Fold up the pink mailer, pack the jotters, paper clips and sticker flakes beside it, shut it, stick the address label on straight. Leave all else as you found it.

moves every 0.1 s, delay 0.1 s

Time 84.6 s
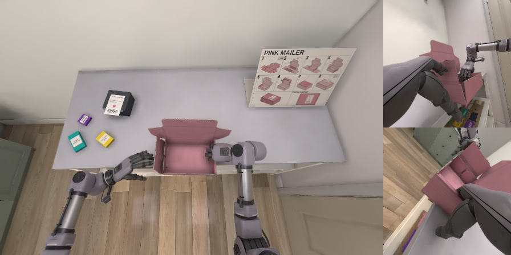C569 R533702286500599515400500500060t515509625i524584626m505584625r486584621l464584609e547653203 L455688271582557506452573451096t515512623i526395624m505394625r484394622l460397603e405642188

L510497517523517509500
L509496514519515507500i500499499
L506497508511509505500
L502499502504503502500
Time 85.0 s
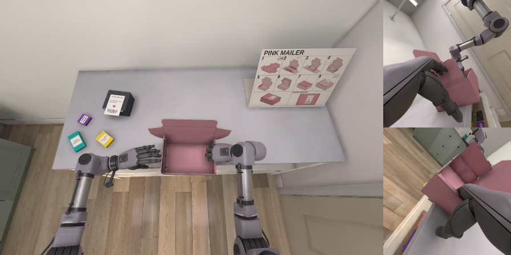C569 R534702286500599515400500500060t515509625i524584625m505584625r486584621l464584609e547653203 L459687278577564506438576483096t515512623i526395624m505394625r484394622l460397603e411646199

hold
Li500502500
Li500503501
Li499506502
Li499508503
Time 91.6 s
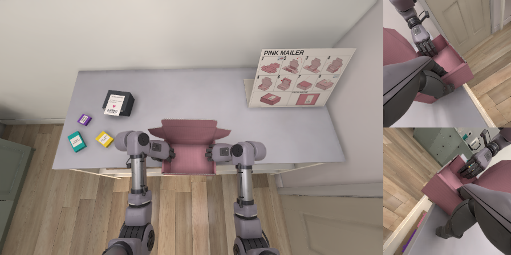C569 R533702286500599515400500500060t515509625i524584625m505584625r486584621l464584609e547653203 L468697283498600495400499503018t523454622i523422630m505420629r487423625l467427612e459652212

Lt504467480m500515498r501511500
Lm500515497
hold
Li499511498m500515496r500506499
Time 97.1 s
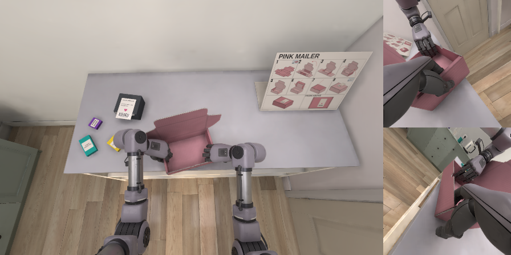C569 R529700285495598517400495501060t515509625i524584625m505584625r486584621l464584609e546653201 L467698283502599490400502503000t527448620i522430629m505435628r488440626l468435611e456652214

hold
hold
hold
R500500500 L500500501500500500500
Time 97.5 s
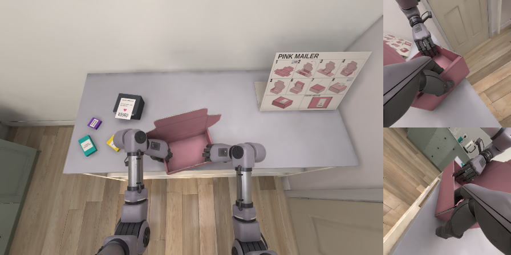C569 R530700285495598517400495501060t515509625i524584625m505584625r486584621l464584609e545653201 L468698283502599490400502503000t527448620i522430629m505435628r488440626l468435611e456652214

L500500508
L500500515
L499500520
Ri500501500 L499501521
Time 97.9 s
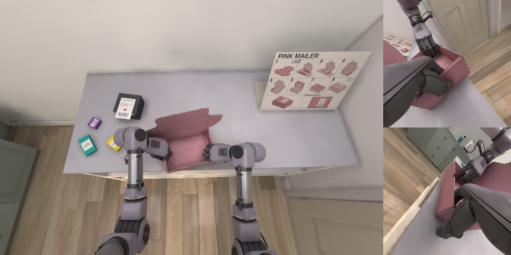C569 R530699285495598517400495501060t515509625i524584625m505584625r486584621l464584609e545653201 L468698287503599490400503504001t527448620i522430629m505434629r488438627l468435611e455651219

L499501520
L499501518r501511497
L499501512i499516497m500510497
Ri500498501 Li499515497r501514496
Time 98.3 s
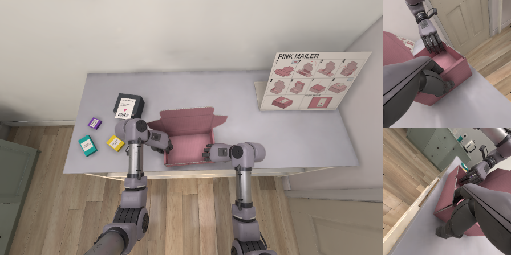C569 R529699285496598517400495501061t515509625i524586625m505584625r486584621l464584609e545653201 L468698295503599490400503504002t526449621i522431629m505432629r488435628l468435611e454650226

Lt501474482l500502500
Ri500497501 Ll501504499
Ri500499500m500498500r500498500l500498500 L498502500t501480487i499511498m500508498r501511497l500502500
Rt500504500i500496500m500495500r500495500l501494500 L499505498500496501500t500493496i500504499m500503499r500504499l500501500
Rt500507500i499493500m500491500r501492500l502492500 L500508496500493502500t499500500i500499500m500499500r500499500l500499500
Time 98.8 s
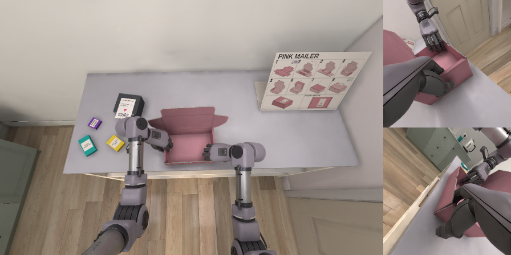C569 R529699285496599517400496501059t515510625i524586626m505582626r486582621l465582609e545653201 L468698295503600491400503504003t526450621i522431629m505432629r488434628l468435611e454650225

Rt500510500i499490500m500490500r501490500l502490500 L500512494500492502500t499500500l500498500
Rt500510500i499489500m500489500r501490500l501495500 L501514493500493501500i500499500m500499500r500499500
Rt500509500i499489500m500495500r500495500l501495500 L501510494500495501500t500500499i500499500m500499500l500499500
Rt500504500i499494500m500496500r500496500l501496500 Lt500502500i500497500m500497500r500498499l499497499
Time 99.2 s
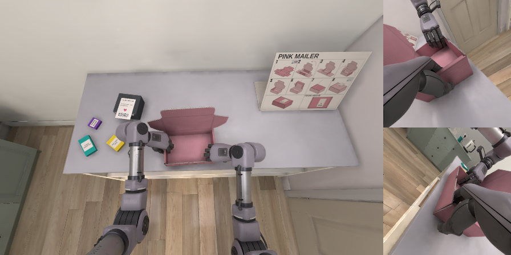C569 R530699285496598517400495501035t515522625i523574626m505570626r487571621l467573609e545653201 L468701294503600492400502495007t526452621i523429629m505430629r487431628l468432612e454651221

Rt500500499i500497499 L502501499504499501500t497510501i500497498m500497498r500499497l499497499
R500500501t500508498i500494499m500496499 L504499499509500501500t493519503i500500497m500498497r500497495l499497499
R499497510505498501500t501516496i499490498m500495498 L505496498512500501500t492520502m500498497r500496494l500498498
R498494521510497501500t502523494i499488497m500494498 L504495500513500500500t493513502i500502499m500500499r500499497l500500499
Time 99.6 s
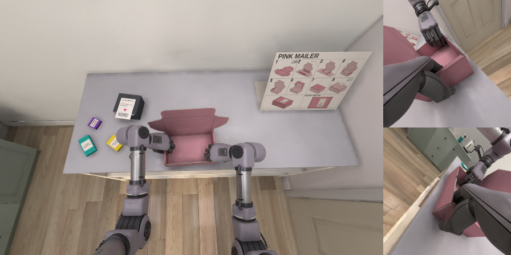C569 R529699286495598519400495500020t516530623i522566625m505566625r487569621l467570609e546653202 L469701294501600503400502495025t520468623i523428626m505427626r487428623l467429610e457652217

R498492527513497501500t499495502i500503501m500502501 L503492504518500499500i500502499m500502499r500502499l500501499
R497492529515497501500t498487503 L502489507523500498500i500502499m500503499l500502500
R498493526516497502500t498484503m500504501 L502489508526501498500t499501500i500502499m500504499r500502500
R498494524519497502500t500494501i500502500 L501491509528501499500i500501500r500501500
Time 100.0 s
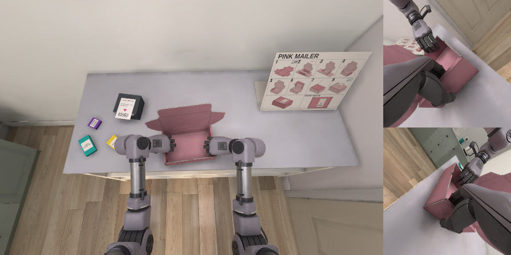C569 R528696299492592539400494494027t515526624i522568626m505568625r487569621l467569609e547653206 L470696297504594533400505496028t516474624i522431625m505430625r487430621l467430609e459653206

R499498519522498501500t500499500 L500495510528501500500r500501500
R499502514526499501500 L500500510529500501500
R499503509526500501500 L499503510527500501500
R500504508524500501500 L500506509525500501500
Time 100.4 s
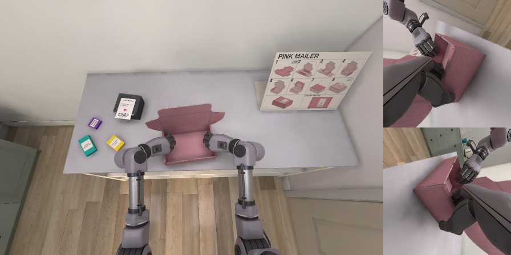C569 R528695306489573567401495490028t515525624i522569625m505568625r487569621l467569609e548653200 L470695303504574567400505499028t515475624i522431625m505431625r487431621l467430609e458653195

R500512505515500501500 L499512506515500501500
R500519502 L500519502
R500519499 L500519499501500500500
R500516498 L500515498
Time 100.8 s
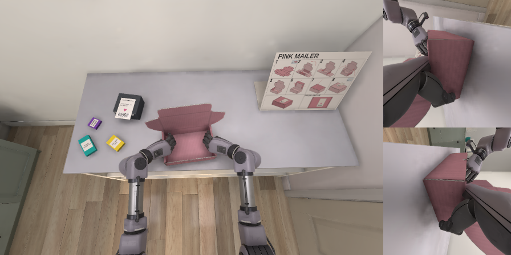C569 R528699308489564576401495490028t515525624i522569625m505568625r487569621l467569609e551653197 L470699305503564576400505500028t515475624i522431625m505431625r487431621l467430609e456653192

R501515497 L499514497
hold
R501513497 L499512497503501501500
hold
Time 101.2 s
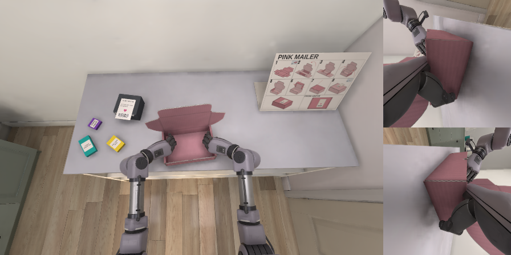C569 R528700308490567574401495491028t515525624i522569625m505568625r487569621l467569609e550653198 L470701305502567574400505498028t515475624i522431625m505432625r487431621l467430609e457653193

hold
hold
R500508498 L500507498
R500504497 L500504498
R500504492 L500504499
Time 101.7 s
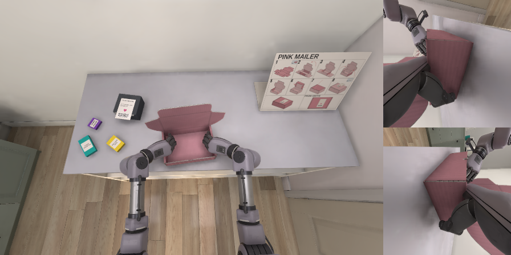C569 R528700308490567573401495491028t515525624i522569625m505568625r487569621l467569609e550653198 L470700305502567574400505498028t515475624i522431625m505432625r487431621l467430609e457653193

R500505486
R500505480
R499505479
R499506484
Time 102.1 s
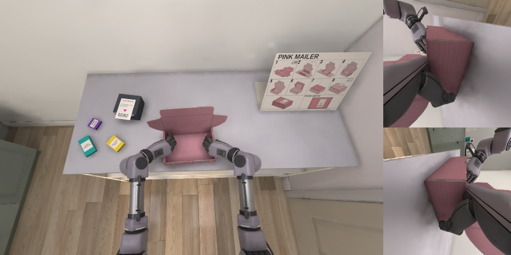C569 R528699303490566574401495490028t515525624i522569625m505568625r487569621l467569609e549653192 L470700305502566575400505499028t515475624i522431625m505432625r487431621l467430609e457653193

R500506491
hold
hold
R500498496t500498500i500502500m500502500r500502500l500502500 L500508493502502500500t500499500i500502500m500501500r500501500l500502500
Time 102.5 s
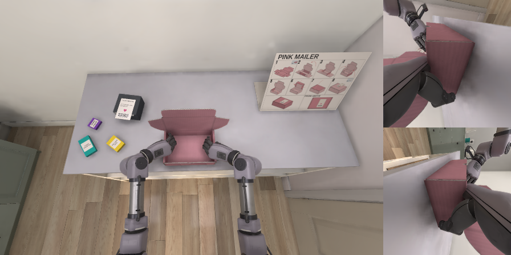C569 R528700302489566575401495490028t515525624i522569625m505568625r487569621l467569609e550652191 L470700305502566575400505499028t515475624i522431625m505432625r487431621l467430609e457653193

R501488496t500495500i500505500m500506500r500506500l499505500 L501511489502504500500t500496500i500505500m500504500r500505500l501505500
R502473493t500495500i501505500l499505500 Lm500504500
R505462490502499500500 Lt500496500i500505500m500504500r500505500l501504500
R509462492504493502500 Lt500497499i500502499m500501500
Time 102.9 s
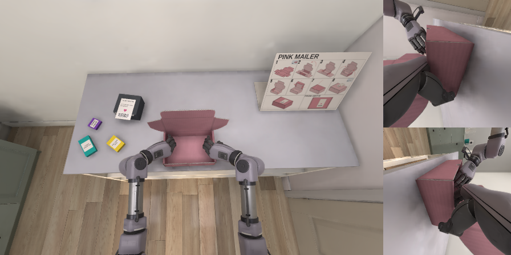C569 R528689299489564576401496489039t515520624i523574625m505574625r487574621l466574609e549652188 L471700304505567574400505502019t515471624i522437625m505436625r488436621l468435609e456653192

R513467500507486503500 Lt501484495i499509497m500504499
R518475509511479504500 L502510495t500499500i500501500m500502500
R520483515513474505500 Lt500493498i500503499m500502499r500503500l501503500
R522488518513472506500 Lt502483493i499508497m500504498r500504500l501504500
